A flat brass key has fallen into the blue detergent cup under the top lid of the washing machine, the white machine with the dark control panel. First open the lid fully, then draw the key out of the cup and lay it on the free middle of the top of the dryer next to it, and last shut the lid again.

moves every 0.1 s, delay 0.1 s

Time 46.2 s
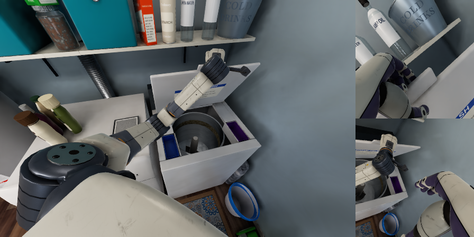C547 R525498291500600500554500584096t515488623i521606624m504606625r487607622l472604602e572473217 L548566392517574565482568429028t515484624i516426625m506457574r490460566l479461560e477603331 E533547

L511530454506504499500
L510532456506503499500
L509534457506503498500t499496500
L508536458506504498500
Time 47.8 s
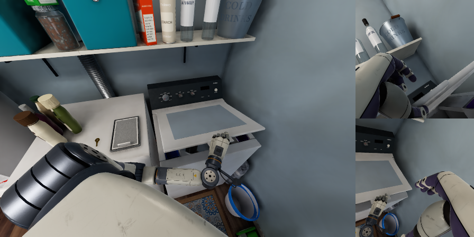C547 R525498291500600500554500584096t515488623i521606624m504606625r487607622l472604602e572473217 L560632335538550578478586455030t514485624i515423625m506457574r490460566l479461560e453635292 E533547

L501545487501503499500t499493499
L500539490501503500500
L500532492501502500500t500493499
L500526494501502500500
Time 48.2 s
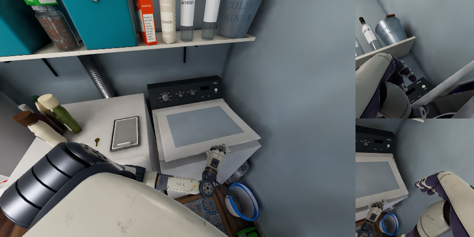C547 R525498291500600500554500584096t515488623i521606624m504606625r487607622l472604602e572473217 L561653329542547577477588459030t514484624i515423625m506457574r490460566l479461560e453636289 E533547

L499522495
L499519496500501500500t501493499
L499515497500501500500
L499512498500501500500
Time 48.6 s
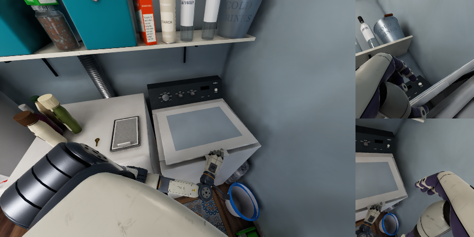C547 R525498291500600500554500584096t515488623i521606624m504606625r487607622l472604602e572473217 L561662328544546577477589460030t514484624i515423625m506456574r490460566l479461560e455636288 E533547

L499510499500501500500
L499508499
L499507498
L499506498
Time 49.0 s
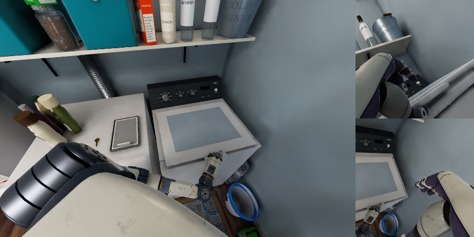C547 R525498291500600500554500584096t515488623i521606624m504606625r487607622l472604602e572473217 L561667328545545577477589461031t515485624i515423625m506457574r490460566l479461560e456636287 E533547

L499507498t501492500
L499506497500501500500t501495500
L500505494t501498500
L501504490t500502500
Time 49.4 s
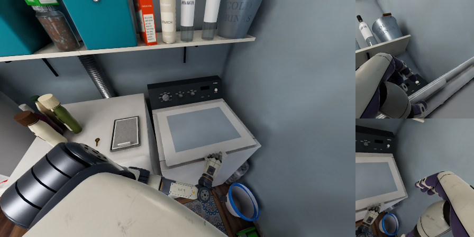C547 R525498291500600500554500584096t515488623i521606624m504606625r487607622l472604602e572473217 L561669327546545577477589461023t515478624i515423625m506457574r490460566l479461560e458636287 E533547

L502502485t500506500
L502500482
L503499479t500504500
L504497477
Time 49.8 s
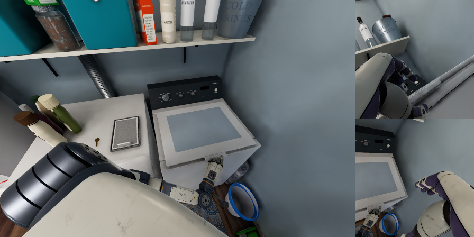C547 R525498291500600500554500584096t515488623i521606624m504606625r487607622l472604602e572473217 L562670321546545577477589461028t515482624i515423625m506457574r490460566l479461560e458637284 E533547

L505495475
L507493473
L509492472
L510490475
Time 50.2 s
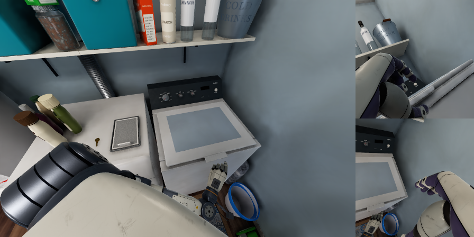C547 R525498291500600500554500584096t515488623i521606624m504606625r487607622l472604602e572473217 L564668311546545577477589461029t515483624i515423625m506457574r490460566l479461560e460638279 E533547

L509490480
L505494489
L502498497
hold
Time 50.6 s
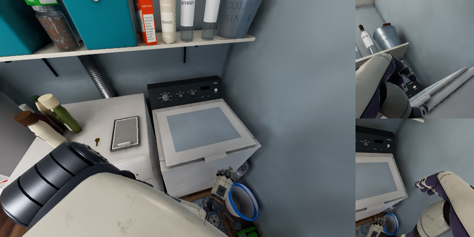C547 R525498291500600500554500584096t515488623i521606624m504606625r487607622l472604602e572473217 L567665303546545577477589461029t515483624i515423625m506457574r490460566l479461560e462639275 E533547

hold
hold
hold
hold
hold
